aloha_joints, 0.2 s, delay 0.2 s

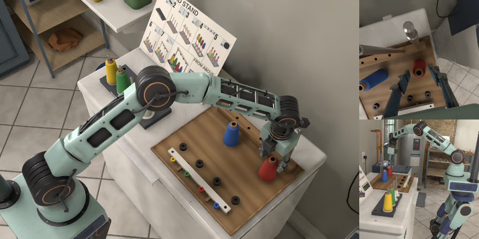R joints 12 56 -35 65 35 64 -44, 601 -322 121, 9 -1 -100, -8 -100 1, 61. Torso joints 399. Base. Camera -35 -552 1209, 40 42 -82, 72 -70 -1
[0.215, 0.975, -0.618, 1.131, 0.608, 1.118, -0.759, 0.44, 0.399, 0.000, 0.000, 0.000]

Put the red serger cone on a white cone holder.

[0.218, 0.989, -0.611, 1.131, 0.611, 1.103, -0.761, 0.22, 0.399, 0.000, 0.000, 0.000]
